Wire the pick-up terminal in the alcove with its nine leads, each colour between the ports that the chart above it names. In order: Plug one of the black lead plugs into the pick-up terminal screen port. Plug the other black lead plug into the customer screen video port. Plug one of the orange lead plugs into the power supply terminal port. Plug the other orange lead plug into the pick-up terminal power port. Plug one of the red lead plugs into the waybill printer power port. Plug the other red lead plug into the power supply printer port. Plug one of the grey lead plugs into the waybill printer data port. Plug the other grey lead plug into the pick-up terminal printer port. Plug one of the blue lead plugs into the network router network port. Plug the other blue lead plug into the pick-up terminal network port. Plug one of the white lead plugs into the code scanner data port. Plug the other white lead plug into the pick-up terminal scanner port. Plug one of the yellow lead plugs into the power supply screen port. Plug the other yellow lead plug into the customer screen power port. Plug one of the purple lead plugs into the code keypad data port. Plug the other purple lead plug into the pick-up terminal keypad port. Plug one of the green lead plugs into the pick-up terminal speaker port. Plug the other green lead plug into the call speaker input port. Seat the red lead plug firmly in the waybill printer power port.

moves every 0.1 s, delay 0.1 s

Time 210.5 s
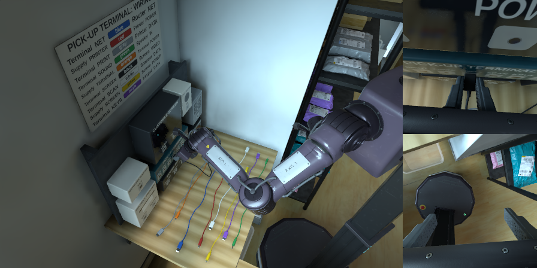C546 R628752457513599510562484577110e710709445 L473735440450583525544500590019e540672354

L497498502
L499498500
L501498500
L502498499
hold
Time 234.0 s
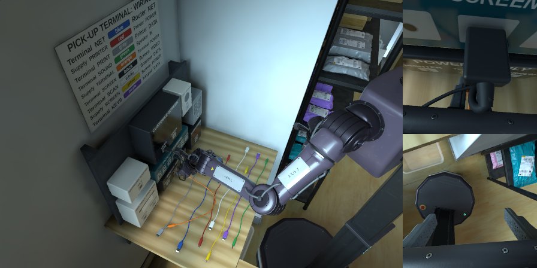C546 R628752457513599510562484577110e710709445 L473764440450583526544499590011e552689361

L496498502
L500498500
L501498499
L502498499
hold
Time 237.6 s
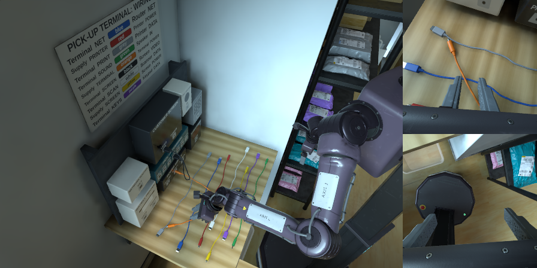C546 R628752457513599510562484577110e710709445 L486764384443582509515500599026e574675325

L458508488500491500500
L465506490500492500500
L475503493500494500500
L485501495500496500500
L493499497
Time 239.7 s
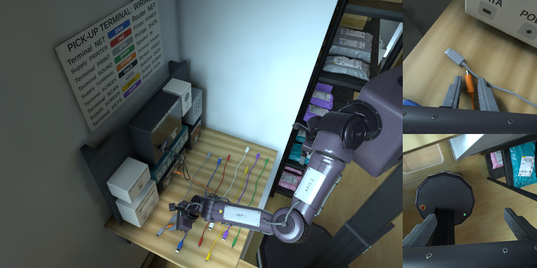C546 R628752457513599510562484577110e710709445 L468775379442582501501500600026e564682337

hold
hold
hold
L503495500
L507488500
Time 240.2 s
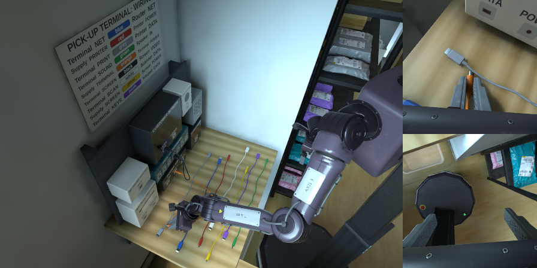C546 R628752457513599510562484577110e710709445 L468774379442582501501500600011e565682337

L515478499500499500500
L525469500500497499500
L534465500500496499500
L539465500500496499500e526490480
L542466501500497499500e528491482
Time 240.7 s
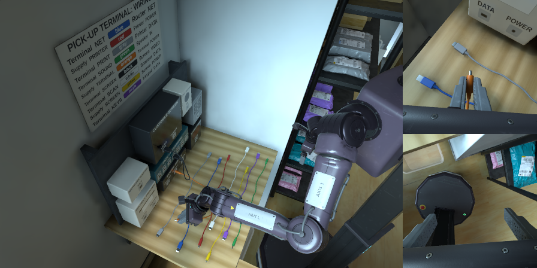C546 R628752457513599510562484577110e710709445 L482758379444583498496499600011e576677326

L542468502500497499500e529494486
L541469508500499499500e529499491
L539468516500502499500e533509500
L536469524500506499500e527512504
L532471532500509500500e514510505
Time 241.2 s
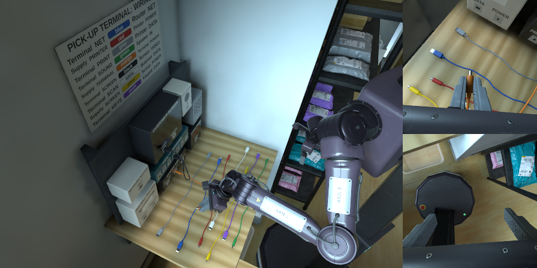C546 R628752457513599510562484577110e710709445 L504740386445583500499499600011e592678323

L529473537500511500500e505511507
L528474539500513500500e500517513
L520475539500515500500e494523520
L506477538500517501500e482525525
L488483533500517501500
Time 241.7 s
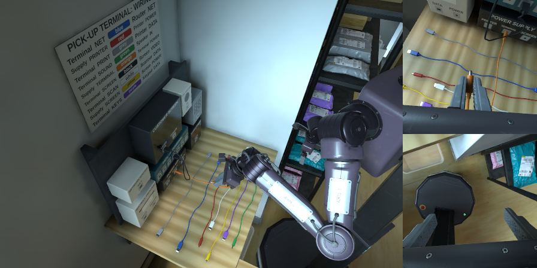C546 R628752457513599510562484577110e710709445 L514726407445583514525500597011e590687330

L470492527500516501500
L460502524501513501500
L457510523501508501500
L458515522501504501500
L459517521e467496516
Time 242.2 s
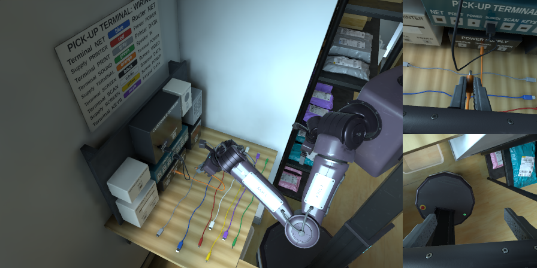C546 R627752457513599510562484577110e710709445 L493729420448582525543500590011e571688339

L462515520
L467510517
L476506512
L485503507
L493500504
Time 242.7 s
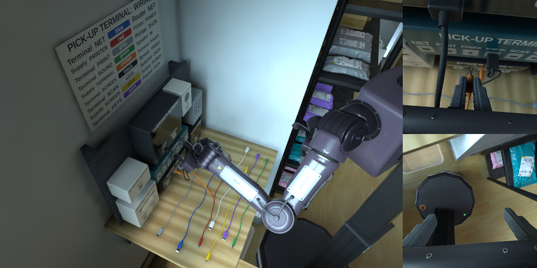C546 R628752457513599510562484577110e710709445 L476735428448582525544500590011e558687348

hold
L501499500
hold
hold
L497499501
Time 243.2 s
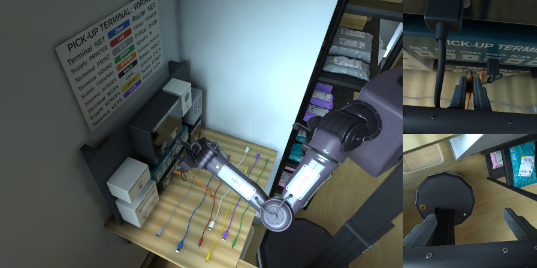C546 R628752457513599510562484577110e710709445 L476735429448582525544500590011e558687348

L493500502
L492500503500501499500
L493499503
L495498502500500500500
L498498501
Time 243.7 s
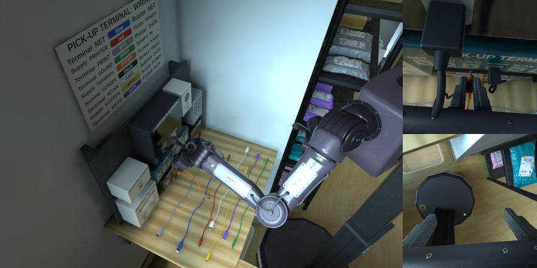C546 R628752457513599510562484577110e710709445 L471735430449582526544499590011e555687351

L500499500
hold
hold
L501498500
L500498500
hold
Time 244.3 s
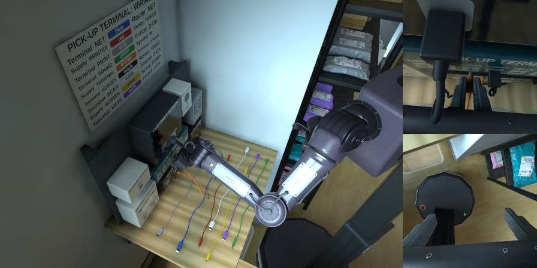C546 R628752457513599510562484577110e710709445 L470735430449582525544500590011e554687352

L501499500
L500499501
L498498502
L497498502
L496498502
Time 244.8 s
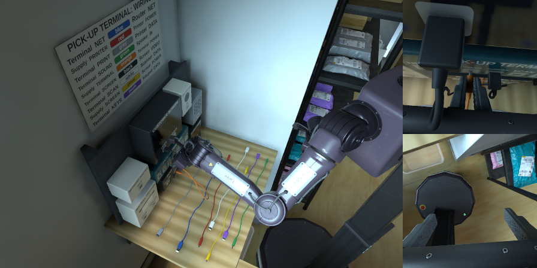C546 R628752457513599510562484577110e710709445 L469735431449582525544500590011e553686353

L494498503
L493497504
L492497504
L490497505
hold
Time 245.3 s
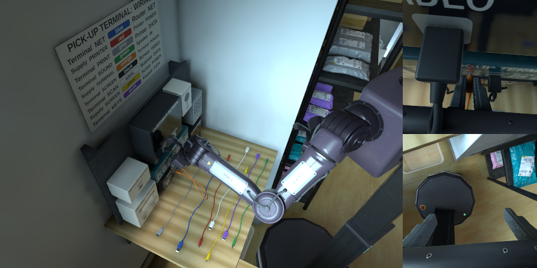C546 R628752457513599510562484577110e710709445 L468735432450583525544500590011e552686355

hold
L497498501
L500498500
L502498500
L503498499
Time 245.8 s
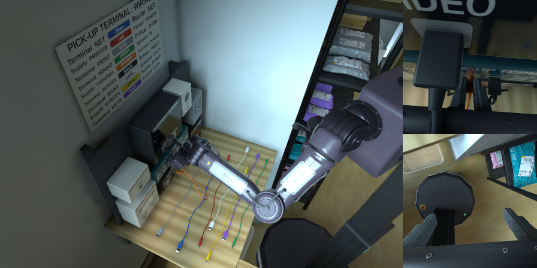C546 R627752457513599510562484577110e710709445 L468735432449582525544500590011e553686354

hold
hold
hold
L503498500500500500512
hold
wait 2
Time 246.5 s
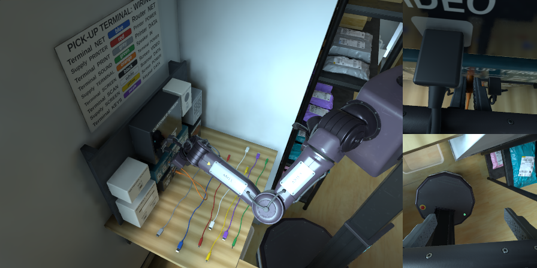C546 R628752457513599510562484577110e710709445 L468735432449582525544500590011e553686354

L503498499
hold
L501499499
L505497497
L512493494
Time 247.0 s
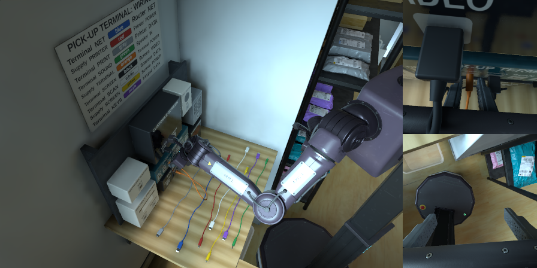C546 R628752457513599510562484577110e710709445 L469735431449582525544500590023e554686353

L521490490
L529488487
L537486483e521501480
L543485480e526501478
L545486480500499500500e530503479
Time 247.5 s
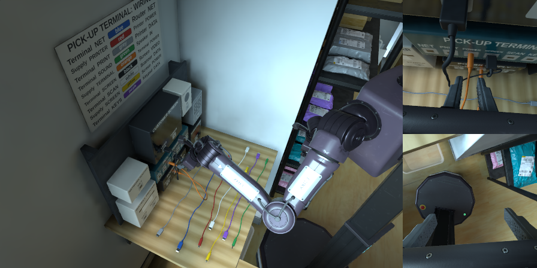C546 R628752457513599510562484577110e710708445 L483729425449582526544500590023e564688343

L547488481500498500500e532504482
L549491486500496501500e533505485
L549496491500493501500e533504488
L544502495500488501500e528501489
L537507496500484501500e518491485
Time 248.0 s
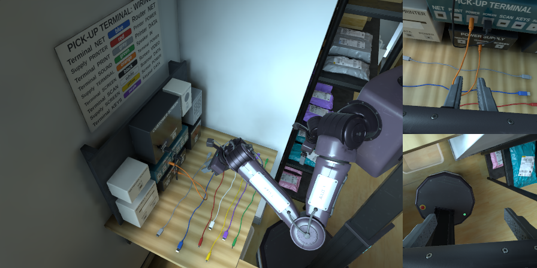C546 R628752457513599510562484577110e710709445 L509725417445581521536500593023e582689335

L526510489500483500500e505483480
L514512479500483500500e498477479
L505513471500483500500e499479482
L500513466500482499500e504485486
L497512464501482499500e509489490
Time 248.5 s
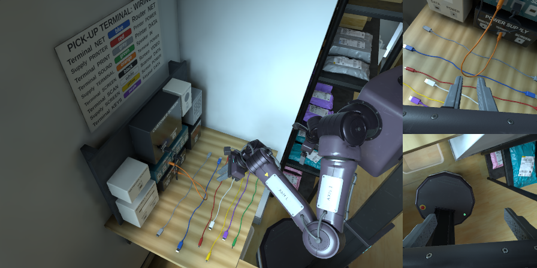C546 R628752457513599510562484577110e710709445 L518731407441581502504500600023e584679325

L497512464500483499500
L497512464500483499500
L496512463500483499500
L496513464500483499500
L495514466500483500500
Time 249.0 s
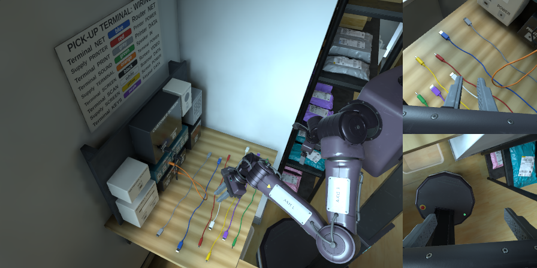C546 R628752457513599510562484577110e710709445 L515738386446582483470500596023e594679323

L493516470500482500500
L491519474500482500500
L489521479500483500500
L487523482500483500500
L486524484500483501500
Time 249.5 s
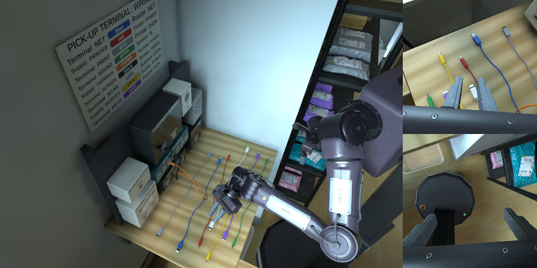C546 R628752457513599510562484577110e710709445 L510749372455583467440500580023e593684328

L486524484499483501500
L487524485500483500500
L487524486500483500500
L489521488500485501500
L491516491500488501500
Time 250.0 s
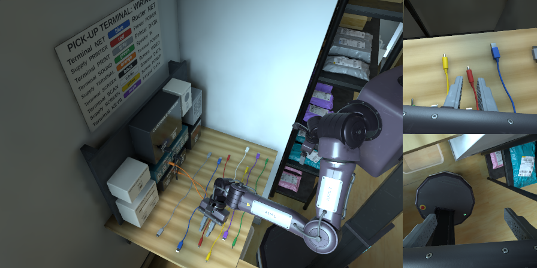C546 R628752457513599510562484577110e710709445 L501764363468582453417500556023e585692337

L495510493500493500500
L498506496500496500500
L499502498
hold
hold
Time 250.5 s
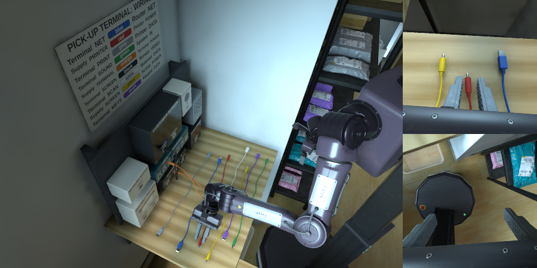C546 R628752457513599510562484577110e710709445 L498768361473582450412500547023e583693339

hold
L503505499
L503510499
L503510499
L502509500
L501507500
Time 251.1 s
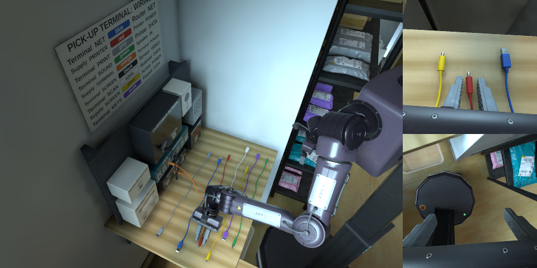C546 R628752457513599510562484577110e710709445 L499772361473582450412500547023e582693340

L501505500
hold
hold
hold
L501499500500500500477
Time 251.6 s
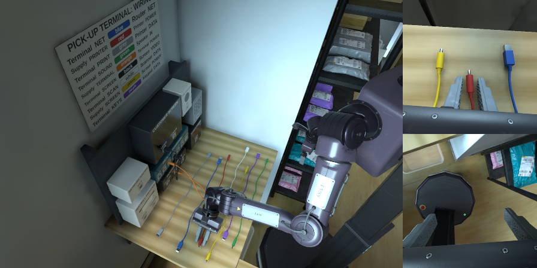C546 R628752457513599510562484577110e710709445 L499775361473582450412500547023e581693340

hold
hold
hold
hold
hold
L501495500500502500500
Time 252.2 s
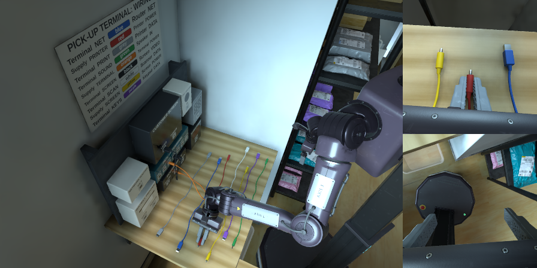C546 R628752457513599510562484577110e710709445 L499775361473582450412500547010e581693340

L499487500500504500500
L496480501501507500500e502495493
L493475503502512499500
L490475504502516499500
L489479504502517499500
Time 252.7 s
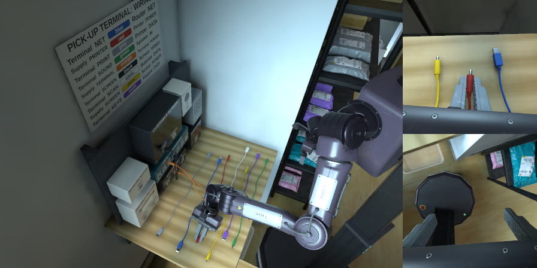C546 R628752457513599510562484577110e710709445 L496765362467583456420500560010e584691336

L488481505501518499500
L489482505501518498500
L488482505502518498500
L489483505502518498500e499497497
L489485506501518498500
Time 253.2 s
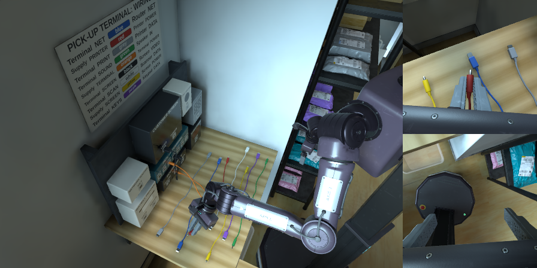C546 R628752457513599510562484577110e710709445 L489756365457586472445500584010e585689333

L487489509500518499500
L485495512500518500500
L483500515501518500500
L482503517501518500500
L482505518500518501500
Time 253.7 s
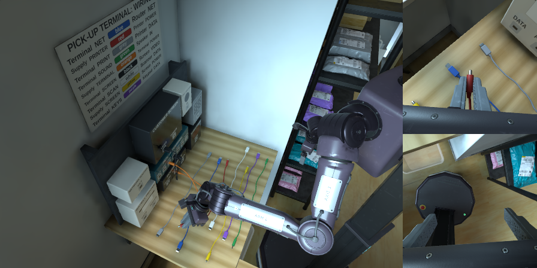C546 R628752457513599510562484577110e710709445 L480753371451587489478500597010e577684332

L482505519500518502500
L483506519500518502500e478489502
L483506519500518501500
L483506519500519501500
L484507519501518502500
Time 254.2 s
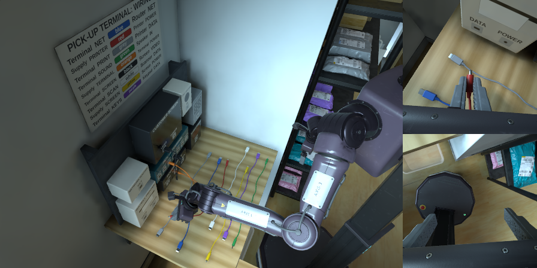C546 R628752457513599510562484577110e710708445 L470757382449586506513500599010e566679334

L486508519501518502500
L488509519501516503500
L489510519502513504500
L490509516502509503500
L491505510501505502500
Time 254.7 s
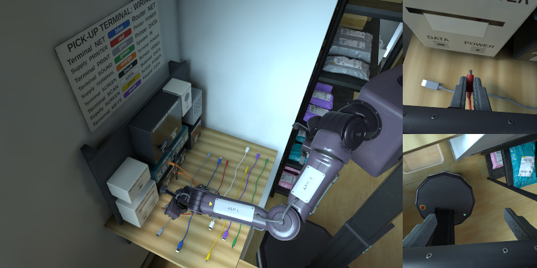C546 R628752457513599510562484577110e710708445 L461763393449583523541500591010e558679340

L495501505
L499499502500501501500
hold
hold
hold
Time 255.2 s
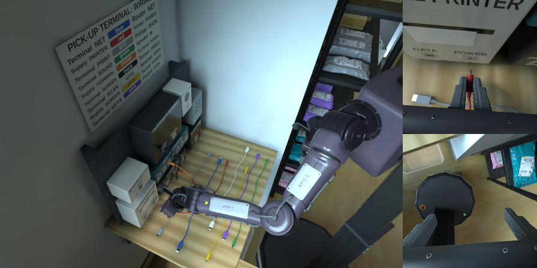C546 R628752457513599510562484577110e710708445 L459764395448582526544500590010e557680341

hold
hold
L497499500
L493500501
L492499502500499499500
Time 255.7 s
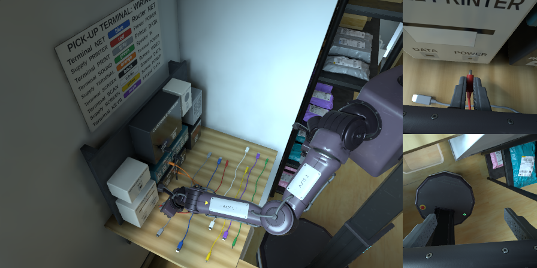C546 R628752457513599510562484577110e710708445 L458764395448582526544500590010e555680343

L493498503
L495498503
L498499502
L498499501
L498498501
